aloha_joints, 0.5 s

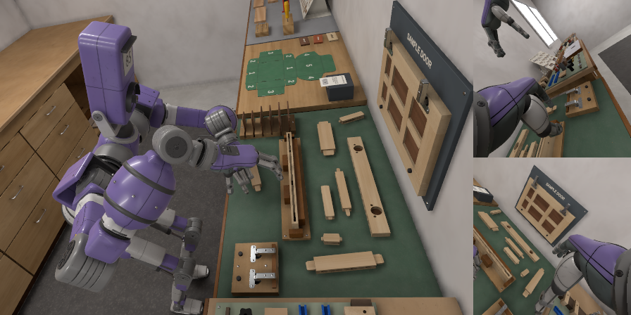R joints 151 65 -82 106 89 -77 25, 536 -249 367, 19 2 -98, 93 31 18, 96, tips 15 -12 123, 21 106 124, 4 106 125, -13 107 122. L joints 89 21 -49 120 55 -72 9, 470 -93 174, 21 -26 -94, -36 88 -32, 24, tips 15 -20 125, 15 -74 126, 6 -43 74, -10 -40 66. Torso joints 330. Base. Camera 641 -752 908, -18 72 -67, 98 8 -19
[1.546, 0.371, -0.860, 2.095, 0.960, -1.263, 0.157, 0.25, 0.015, -0.020, 0.125, 0.015, -0.074, 0.126, 0.006, -0.043, 0.074, -0.010, -0.040, 0.066, 2.644, 1.137, -1.432, 1.848, 1.562, -1.337, 0.441, 1.00, 0.015, -0.012, 0.123, 0.021, 0.106, 0.124, 0.004, 0.106, 0.125, -0.013, 0.107, 0.122, 0.330, 0.000, 0.000, 0.000]

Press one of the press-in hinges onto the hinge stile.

[1.803, -0.045, -1.155, 1.486, 1.052, -1.257, -0.197, 0.25, 0.015, -0.019, 0.124, 0.016, -0.074, 0.125, 0.006, -0.043, 0.075, -0.010, -0.041, 0.066, 2.645, 1.137, -1.431, 1.846, 1.564, -1.337, 0.440, 1.00, 0.015, -0.012, 0.123, 0.021, 0.106, 0.124, 0.004, 0.106, 0.125, -0.013, 0.107, 0.122, 0.330, 0.000, 0.000, 0.000]
